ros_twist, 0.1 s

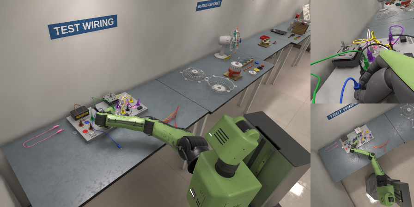R 373 -767 47, 31 -69 -66, -91 -42 1, 0, tips 17 37 123, 17 57 125, 7 45 62, -10 44 55. Base. Camera 464 313 957, -31 -73 -61, -94 32 9

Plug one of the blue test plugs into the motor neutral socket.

twist: {linear: {x: -0.003, y: 0.004, z: 0.000}, angular: {x: 0.00, y: 0.00, z: 0.00}}
gripper: {position: 0.000}
thumb: {thumb_x: 0.000, thumb_y: 0.000, thumb_z: 0.000}
index: {index_x: 0.000, index_y: 0.000, index_z: 0.000}
middle: {middle_x: 0.000, middle_y: 0.000, middle_z: 0.000}
ring: {ring_x: 0.000, ring_y: 0.000, ring_z: 0.000}
cmd_vel: {linear: {x: 0.000, y: 0.000}, angular: {z: 0.00}}
